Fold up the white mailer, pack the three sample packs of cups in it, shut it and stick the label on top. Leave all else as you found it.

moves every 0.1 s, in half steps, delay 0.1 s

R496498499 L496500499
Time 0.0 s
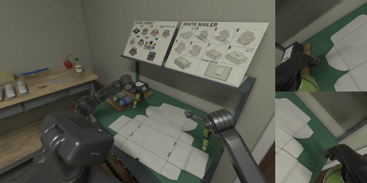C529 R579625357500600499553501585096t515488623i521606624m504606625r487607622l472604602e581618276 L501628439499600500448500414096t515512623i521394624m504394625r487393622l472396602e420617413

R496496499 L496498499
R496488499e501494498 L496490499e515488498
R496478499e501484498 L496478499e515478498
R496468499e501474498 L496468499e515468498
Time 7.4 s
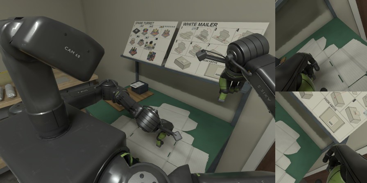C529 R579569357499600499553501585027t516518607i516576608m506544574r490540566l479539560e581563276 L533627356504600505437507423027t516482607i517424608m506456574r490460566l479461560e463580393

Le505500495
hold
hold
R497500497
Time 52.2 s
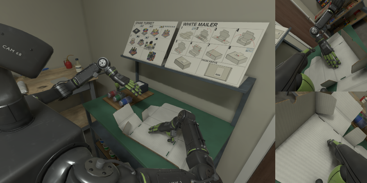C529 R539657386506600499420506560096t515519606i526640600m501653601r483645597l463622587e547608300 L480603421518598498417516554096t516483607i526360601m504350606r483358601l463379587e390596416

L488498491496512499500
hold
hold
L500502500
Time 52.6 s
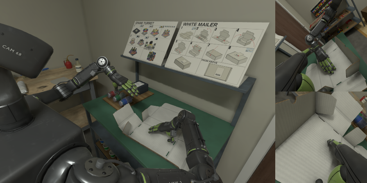C529 R539657386506600499420506560096t515519606i526640600m501653601r483645597l463622587e547608300 L478603419518598494422518559096t516483607i526360601m504350606r483358601l463379587e390596416

Re479524525 L500502500500500500500
Re470536527
Re466542528
Re463542530
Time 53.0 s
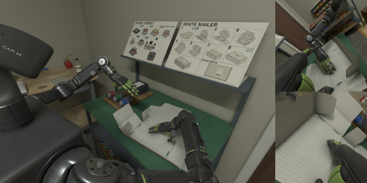C529 R539657386506600499420506560096t515519606i526640600m501653601r483645597l463622587e544613301 L478603419518598494422518559096t516483607i526360601m504350606r483358601l463379587e390596416

Re461540531
Re461536531
R495522488490498497500e469522531 L514516493501498502500
R494482490 L545546479502498509500
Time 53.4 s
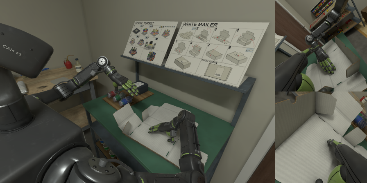C529 R539657386506600499420506559096t515519606i526640600m501653601r483645597l463622587e539620302 L478603419518598494421518559096t516483607i526360601m504350606r483358601l463379587e391596416

R502446476496504499500i501500500m505495506r500501499 L567568466501498513500
R517426444507516504500m509494506 L573574457503496513500
R526428418514526508500i500501499m503501499 L572572455505496512500
R522442423514524508500m499502498r500499500 L560560462504496509500
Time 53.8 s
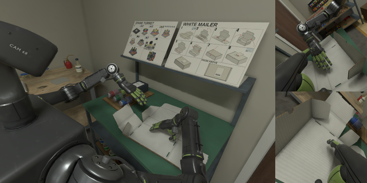C529 R541647379503600500424502565096t516518606i526640601m507646609r483646597l463622587e543619290 L493617413509600496419510557096t516483607i526360601m504350606r483358601l462379587e403600413

R511470459m497503497r500499501 L528532480503498505500
R500492492499504502500r500498502
Rm499501499r500497503
hold
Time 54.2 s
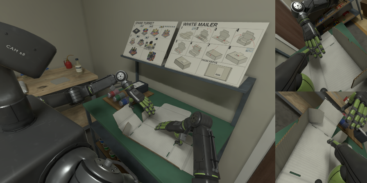C529 R543641372500600505430497572096t516518606i526640600m505649606r483644598l463622587e544618285 L499623410505600498418506557096t516483607i526360601m504350606r483358601l463379587e407601412

Rr500498502
hold
R498496493502502501500 L498504493
R503482480510508503500 L509516488501500502500
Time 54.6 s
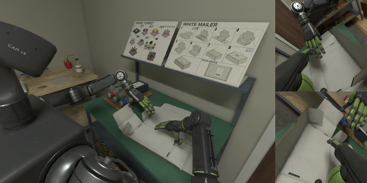C529 R543641371500600504430497572096t516518606i526640600m504649606r483642601l463622587e544618284 L499623410506600498418506557096t516483607i526360601m504350606r483358601l463379587e407601412

R510468461517514507500 L526534478502498507500
R519462435520522509500 L544558468506498510500
R521468414520528509500 L552578466509500513500
R513488410519530505500e484490390 L545580471509500513500
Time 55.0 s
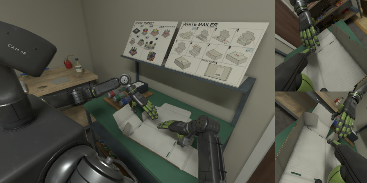C529 R546633362497598517440485579096t516518606i526640600m504649606r483642601l463622587e543618265 L506633405500600500417499556096t516483607i526360601m504350606r483358601l463379587e417603408

R506506417516528502500e469498399 L535576476508500510500
R501514419516526500500e440536422 L520578487505500505500
R500520415518528503500e415560436 L503580495
R491538423518528501500e401564445 L494572498
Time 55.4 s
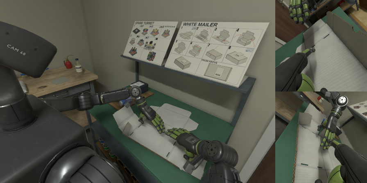C529 R548634345500595531458472586096t516518606i526640600m504649606r483642601l463622587e529623242 L513650402492600505418491556096t516483607i526360601m504350606r483358601l463379587e423607402

R474564441519526499500e385562457 L494552498
R463574474516522500500 L497530497
R462566513512514501500 Lm500504504
R469550537506508500500 Lm500507507
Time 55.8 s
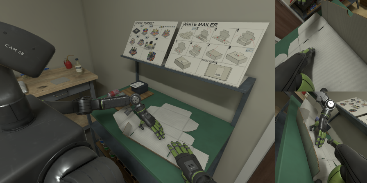C529 R543645336507590543474460588096t516518606i526640600m504649606r483642601l463622587e506634235 L513658402495600504417493556096t516483606i526360601m504347602r483358601l463379587e423610401

R480536538504504499500 Lm500509509
R490524530502502501500 Lm500511511
R498512522 L494514498503500505500m500512511
R503504513 Lm500512511
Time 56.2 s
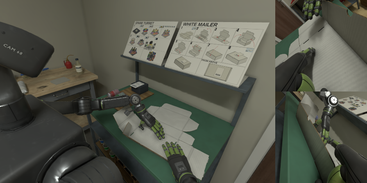C529 R540652344508589545476458587096t516518606i526640600m504649606r483642601l463622587e505637239 L514658401496600504418494556096t516483607i526360601m505349604r483358601l463379587e423611401

hold
Lm499512510
hold
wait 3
R498502499
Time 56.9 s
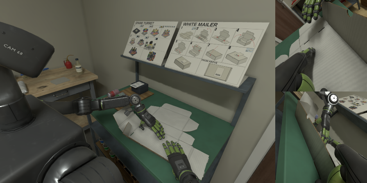C529 R541652345508589545476458587096t516518606i526640600m504649606r483642601l463622587e505637239 L514658401497600504418495556096t516483607i526360601m505350605r483358601l463379587e423611401

R498504499
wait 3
L490518499
L490522499
L490528499m500500501
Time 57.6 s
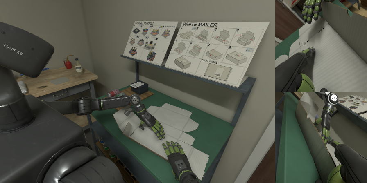C529 R541653345508589545476458587096t516518606i526640600m504649606r483642601l463622587e505637240 L514658401497600504418495556096t516483606i526360601m504350605r483358601l463379587e422611401

L490534499
L490534499m500502503
Lm499505506
Lm499508508
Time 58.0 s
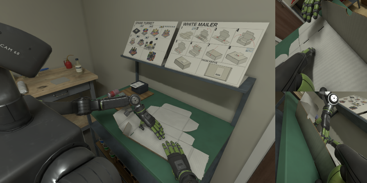C529 R541653345508589545476458587096t516518606i526640600m504649606r483642601l463622587e505638240 L513658402496600505417494556096t516481606i526360601m505347603r483358601l463379587e423611400

Lm498507507
hold
R510496509504494501500 L492536498
R529484524508482502500
R534476536505472503500
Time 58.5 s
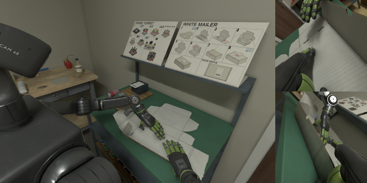C529 R543651348505588548471455585096t516518606i526640600m504649606r483642601l463622587e510637243 L513658402497600505417494556096t516481606i526360601m504348603r483358601l463379587e423611400

R520472542501466504500
R503474542497464503500 L492538498
R492476539495462503500
R482478537493462502500
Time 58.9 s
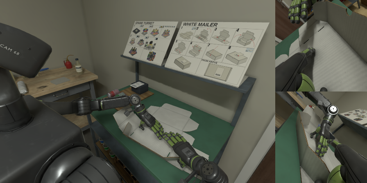C529 R545645357490588546451455575096t516517607i526640600m504649606r483642601l463622587e526633255 L514658402496600505418494556096t516482606i526360601m505348603r483358601l463379587e423611400

R476484535493464502500 Lm499503503
R470488534495464503500
R465492530497462503500 Lm498504503
R462498527497462503500 Lm498505505
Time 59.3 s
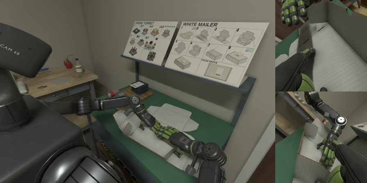C529 R539642363476590538433457560096t516517607i526640600m504649606r483642601l463622587e533630269 L514659402496600505417494556096t516481606i526360601m505347603r483358601l463379587e423611400

R456504524498464506500 Lm497508508
R445510521498466506500 Lm497511510
R436518514500470508500
R439524504500478508500
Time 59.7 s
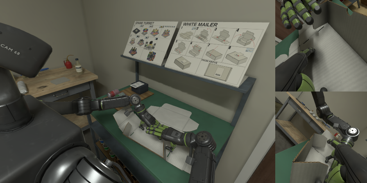C529 R527644367464589529421454542096t516517607i526640600m504649606r483642601l463622587e534631280 L514658402496600505418494556096t516482606i526360600m504349603r483358601l463379587e423611400

R452524495498488506500
R487510494499500502500
R537488500501512496500
R569476496500524492500
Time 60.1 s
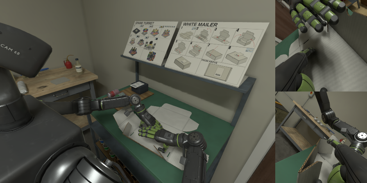C529 R524645367463588528421454540096t516518606i526640600m504649606r483642601l463622587e533632280 L514658401496600505418494556096t516482606i526360600m504349603r483358601l463379587e423611400

R573478488500532492500
R564482476502536494500
R557480465501538496500
R558486482496530493500
